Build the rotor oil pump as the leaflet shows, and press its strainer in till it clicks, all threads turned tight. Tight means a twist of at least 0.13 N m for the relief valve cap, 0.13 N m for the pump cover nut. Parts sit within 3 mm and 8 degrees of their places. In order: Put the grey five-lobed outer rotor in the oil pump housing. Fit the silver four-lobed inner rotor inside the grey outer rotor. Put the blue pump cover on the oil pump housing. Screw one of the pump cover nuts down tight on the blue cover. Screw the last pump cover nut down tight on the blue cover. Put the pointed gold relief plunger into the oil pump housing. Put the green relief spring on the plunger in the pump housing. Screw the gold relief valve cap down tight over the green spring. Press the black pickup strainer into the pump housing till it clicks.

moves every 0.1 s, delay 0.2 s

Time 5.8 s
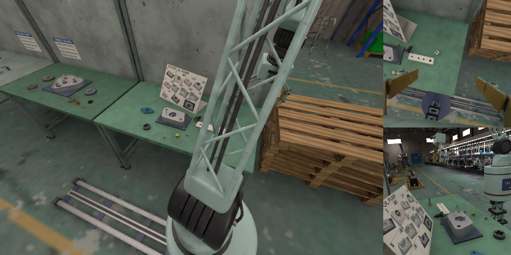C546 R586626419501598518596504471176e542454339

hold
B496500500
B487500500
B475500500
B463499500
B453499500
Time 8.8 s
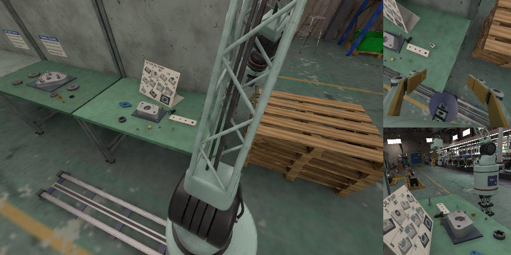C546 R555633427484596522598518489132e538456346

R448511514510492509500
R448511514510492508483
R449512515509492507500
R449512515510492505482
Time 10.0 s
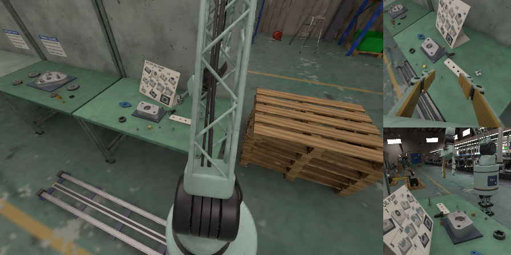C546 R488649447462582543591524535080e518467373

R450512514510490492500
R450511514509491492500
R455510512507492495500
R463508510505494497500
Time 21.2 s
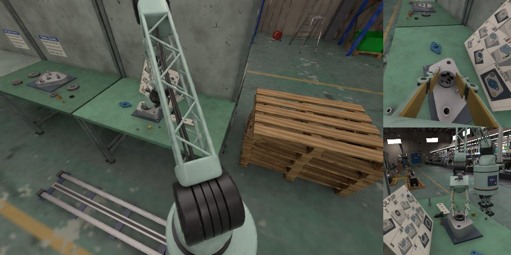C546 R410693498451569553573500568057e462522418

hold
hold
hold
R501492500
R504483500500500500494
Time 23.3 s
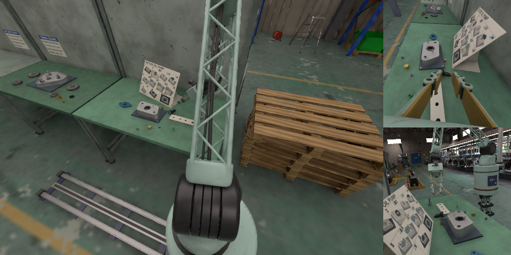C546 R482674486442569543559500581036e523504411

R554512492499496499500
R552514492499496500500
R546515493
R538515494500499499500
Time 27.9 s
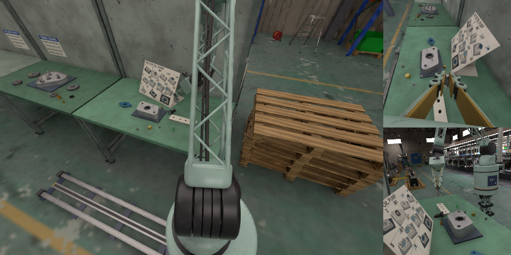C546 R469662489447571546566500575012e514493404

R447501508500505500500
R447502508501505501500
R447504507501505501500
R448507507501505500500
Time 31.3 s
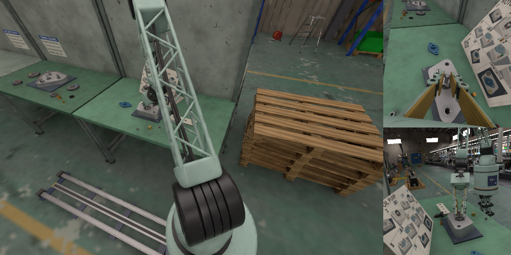C546 R410689498456571555578500563028e460518415

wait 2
R501493498
R502484497
R503473495
R499469496500500500508
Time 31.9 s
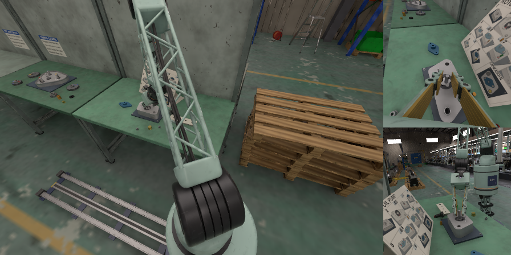C546 R410689498456571555578500563029e460517414

R482478505500499500500
R463493517500498500515
R455509523501498501500
R454513522502497502507
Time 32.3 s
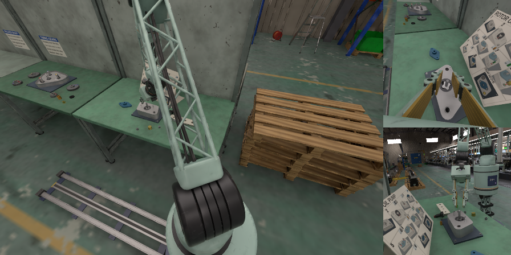C546 R407677498455570555577500563037e460509409

R455516523503497502500
R455518523503497502500
R456519522503498502503
R456518523503498503500
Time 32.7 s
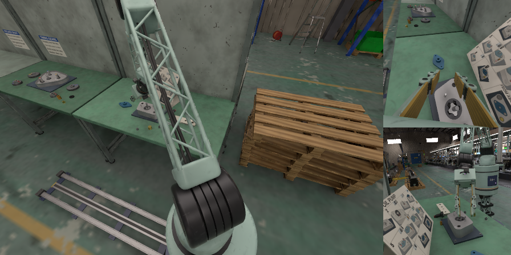C546 R388682507452570553575500567051e450519411

R456518522503497503500
R458518522503497503500
R463516519
R470513516502499502500
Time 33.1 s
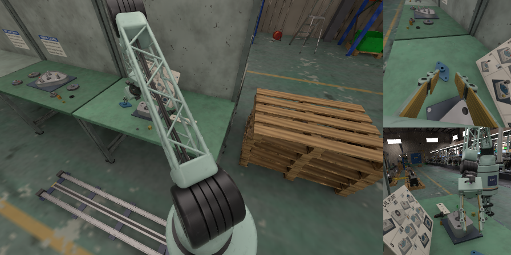C546 R369690517449567553572500569054e440534415

R478508510
R486506507
R494503503
hold
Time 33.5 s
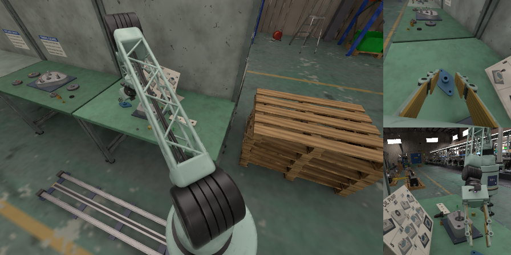C546 R355696524446566553570500571054e434545417

hold
hold
R499506502
R498513502501500500500
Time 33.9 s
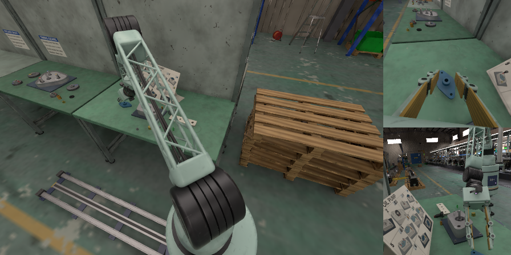C546 R354696525446565553570500571054e433547418

R497518503
R497518503
R498516503
R498511503
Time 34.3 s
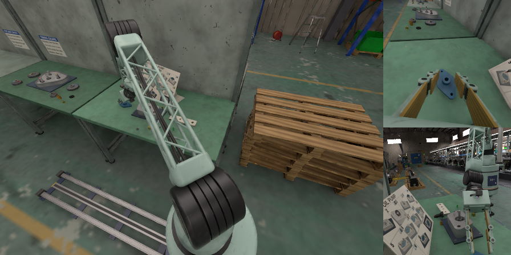C546 R353701526446565554570500571054e432551419

R499505501
hold
hold
R500500500500500500460
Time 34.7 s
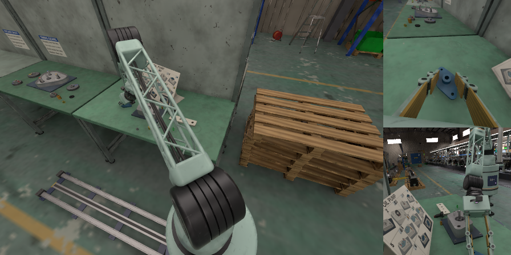C546 R352706527446565554570500571054e431556420

R500500500500500500460
R500500500500500500460
hold
hold
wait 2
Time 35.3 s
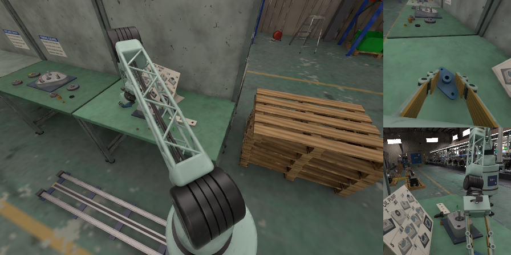C546 R352706527446565554570500571054e431556420

R500500500500500500460
R500500500500500500467
hold
hold
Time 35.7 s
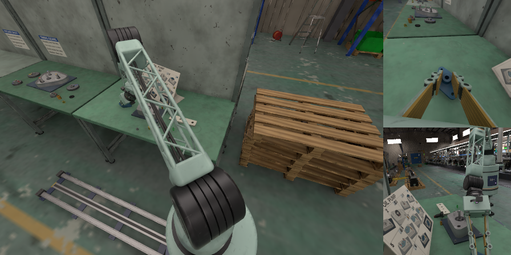C546 R352706527446565554570500571031e431556420

hold
R500492500
R502484499
R509473496
R518468491500498500500
R529466486499496500500
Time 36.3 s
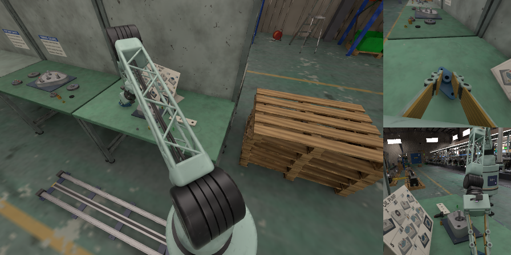C546 R352703527446564554570500571031e432554419

R537468482499495500500
R541472479499495501500
R543475478499495500500
R544478478499494500500
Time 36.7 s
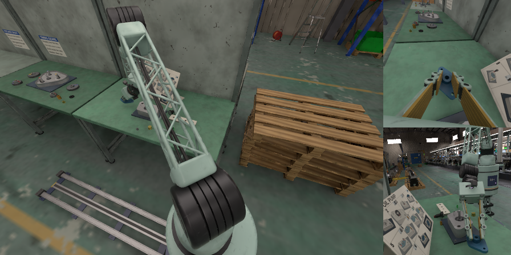C546 R364690521444564552568499573031e440538417

R544478477499494500500
R545478478499494500500
R545479478499494499500
R545482478498494499500
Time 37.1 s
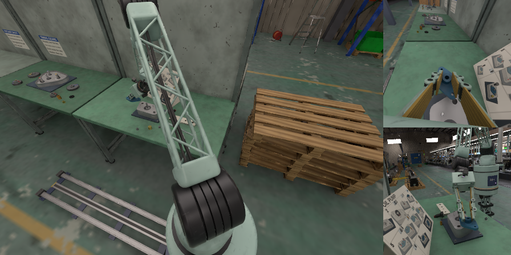C546 R383680511440564549563499578031e454523416

R544486478498495500500
R538496481499496500500
R529507485500497500500
R516513492
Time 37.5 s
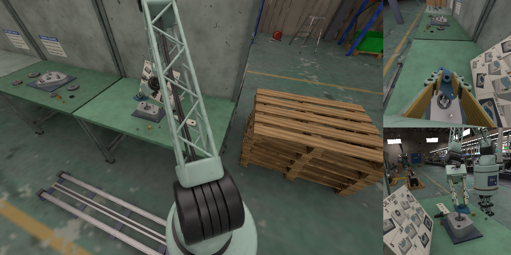C546 R402672502437564544557500582031e469512413

R506512497499499500500
R500507500
R500502500
hold
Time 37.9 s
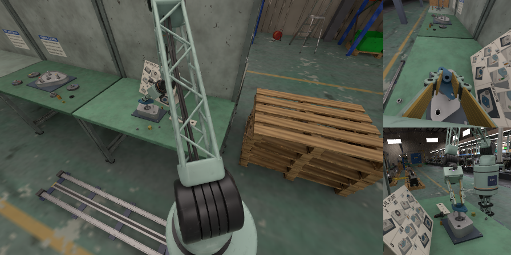C546 R410676498436564542555500584031e475513416

hold
R500506499
R500511498
R500515499
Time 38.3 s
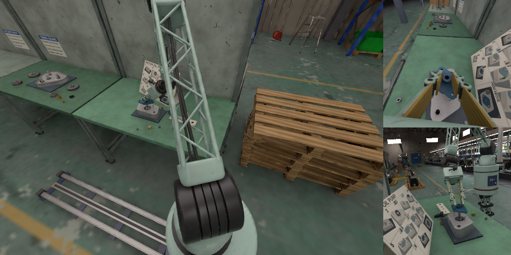C546 R410677498436565542555500584031e475514416

R501515499501500500500
R501514500
R500511500
R500505500
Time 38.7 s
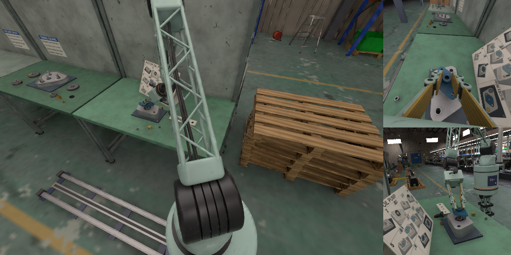C546 R411683498436564542555499584031e474519419

hold
hold
hold
R500505500
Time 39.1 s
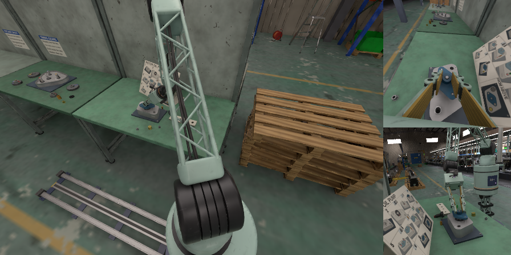C546 R411686498436564542555499584031e474521421

R500510500
R500511500
R501509499
hold
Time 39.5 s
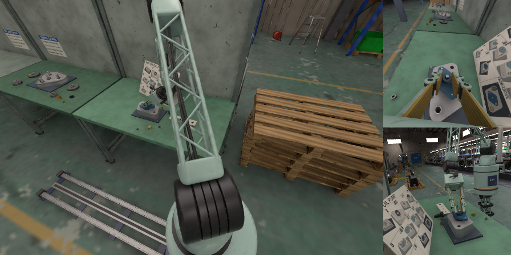C546 R410688498436565542555499584031e474523421

R500501500
hold
hold
R500501500500500500515
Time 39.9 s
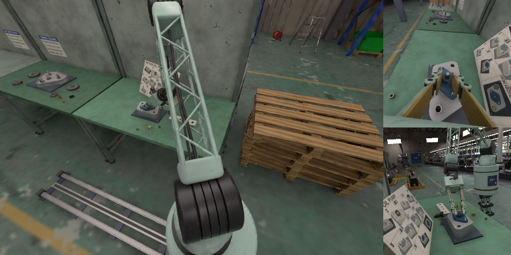C546 R411691498436564542555500584031e474525423

hold
hold
R500500500
hold
hold
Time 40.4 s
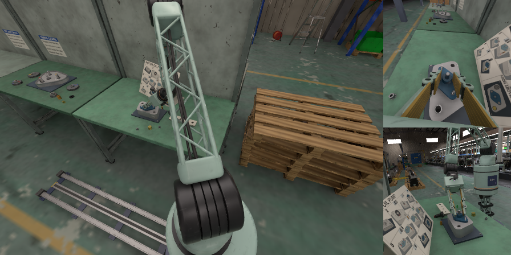C546 R411691498436564542555500584046e474525423

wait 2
R502493499
R504484498
R507473495501499499500
R509469492502496497496
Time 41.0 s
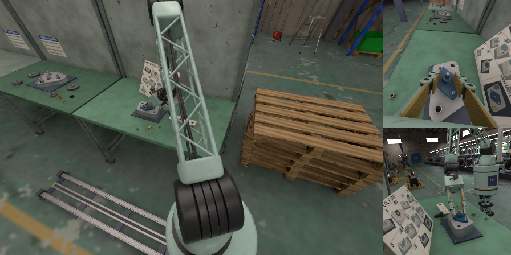C546 R411690497436564542555500584046e474524422

R511475488508484492500
R513486483514471486494
R513497483517465483500
R510503484518464483500
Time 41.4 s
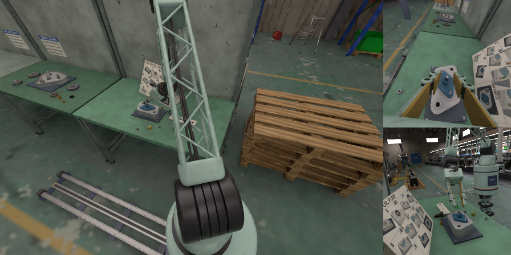C546 R414678494436566540546491588042e478513417

R508507486518463483500
R509508486518463484497
R509508486517463485500
R508509487517463485500
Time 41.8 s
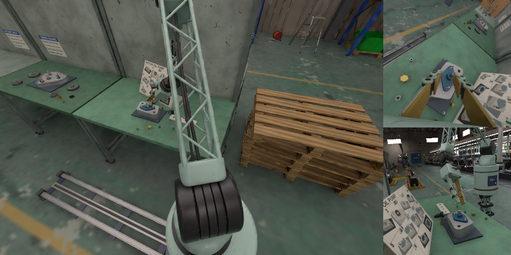C546 R419678487437573525490460591040e482510415

R507510487516462485500
R507510487516462485497
R507510488516462486500
R506510487515462487500
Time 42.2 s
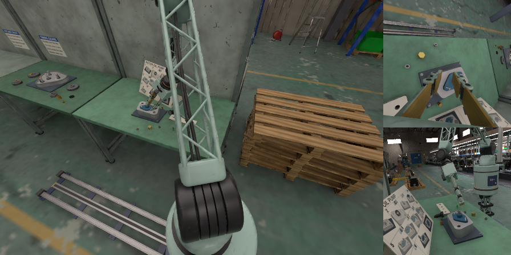C546 R423682481443582512436448556037e481510415

R506510488514462487500
R507510488514461487500
R507509487513460487500
R507509487512460487497
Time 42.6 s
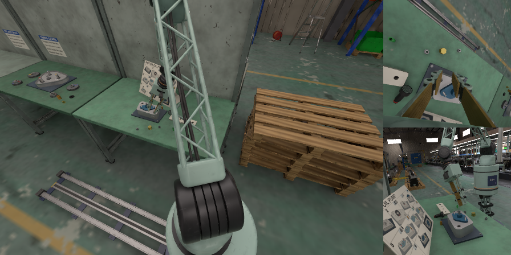C546 R426686476456590503410456497034e476509413

R506510488511460488500
R506510487510459488500
R507510487509459488500
R507509487508459488500
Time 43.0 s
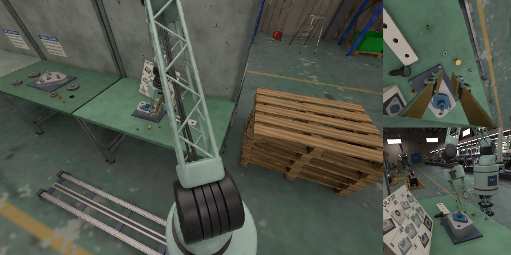C546 R429690470472596499425477438031e470509411

R507509487507458489500
R506510487506459490500
R506510487504464491500
R507510487503471492500
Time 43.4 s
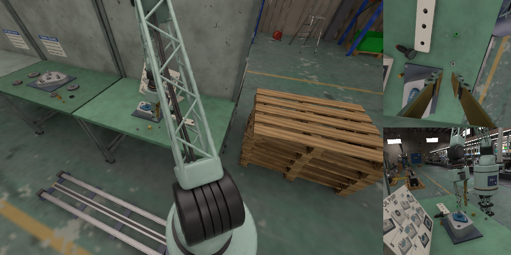C546 R432694465488599499476496403031e462508409

R507509487501481494500
R505507490499490496500
R503504494
hold
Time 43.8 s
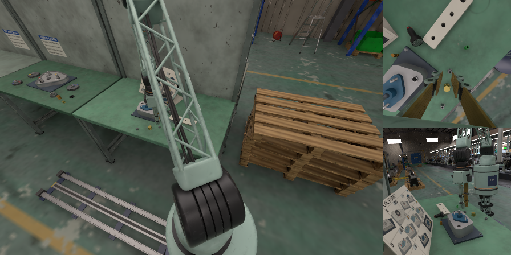C546 R435698460498600501521501402031e457509408

hold
R500500500500500500500
hold
R500500500
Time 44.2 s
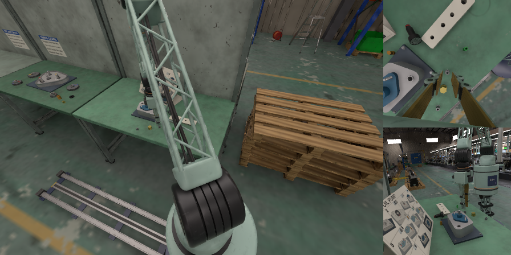C546 R436699458500600500524500403031e456510407

R500502500
R501507500
R501512500500501499500
R501517500
R500519500500501500500
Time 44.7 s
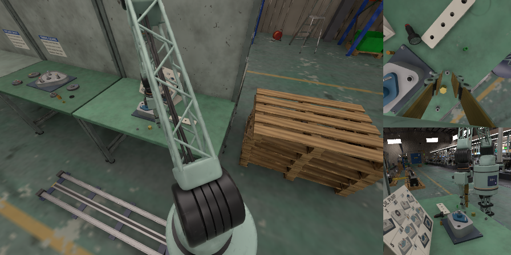C546 R436700458500600500524500403031e456511408

R501516500
R500511500
R500505500
hold
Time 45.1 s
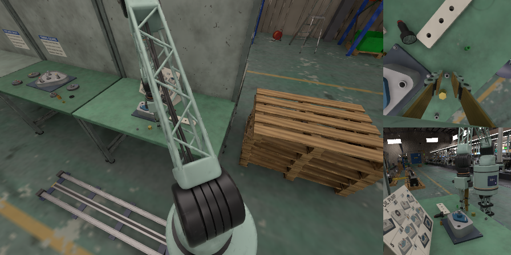C546 R437708458501600499523499403031e455517411

hold
R500499500501500500469
hold
R500500500500500500500
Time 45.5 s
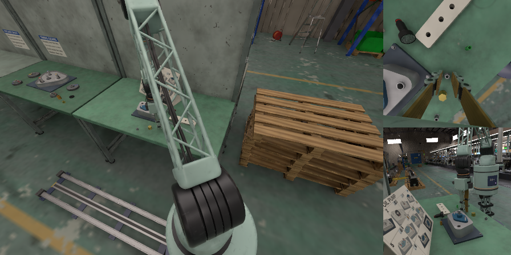C546 R436709458500600500523500403031e455517412

hold
hold
hold
hold
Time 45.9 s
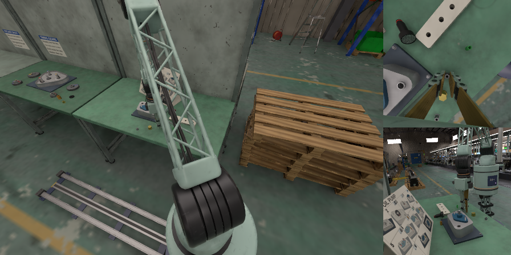C546 R436709458500600500522500403014e455517412

hold
R500493500
R499485501500499500500
R498476506500493500500
R495471513499485500500
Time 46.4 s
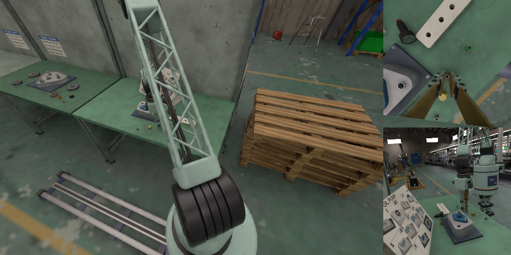C546 R437708458500600500522500403014e455516411

R491469522499476500500
R488470530500469500500
R487474534500465500500
R486477536500464500500
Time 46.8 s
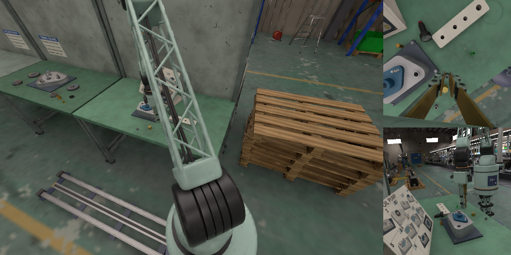C546 R434696464500600500543500410014e456510408

R485479537501465500500
R485479538501465501500
R485481538501465501500
R485486538502467501500
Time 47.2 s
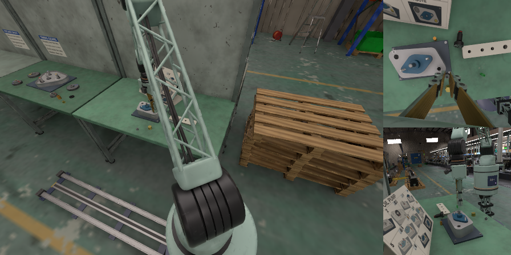C546 R428685479501600499583499445014e456511408

R487498532502474501500
R490510524502482501500
R495515514502491501500
R498514505
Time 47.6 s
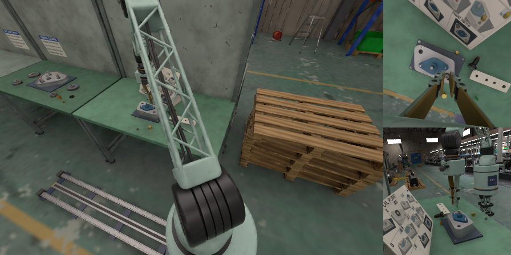C546 R422679495501600499599499490014e455518412

R500508500
hold
hold
hold
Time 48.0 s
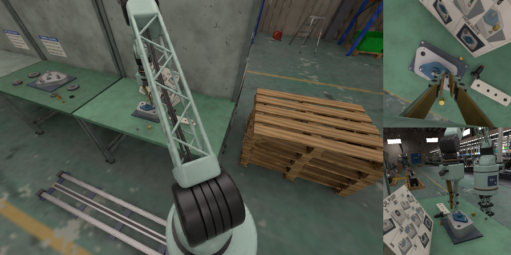C546 R421684498500600500600500498014e454522415

R501504499499500499500
R501507499
R500510499
R500510500
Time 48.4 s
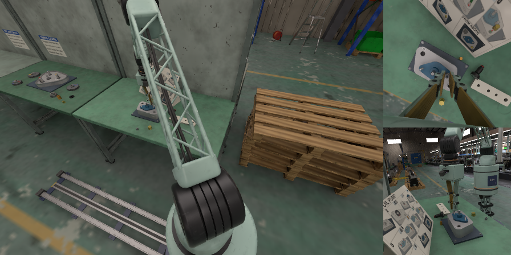C546 R421685498500600500600500498014e453523415

R500509500
R501507500
R500504499
hold
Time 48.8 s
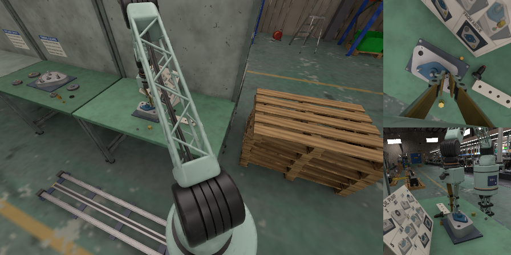C546 R421689498501600500600499498014e453525416

hold
R501501500500517500500
R501501500500535500500
R500501499500541500500
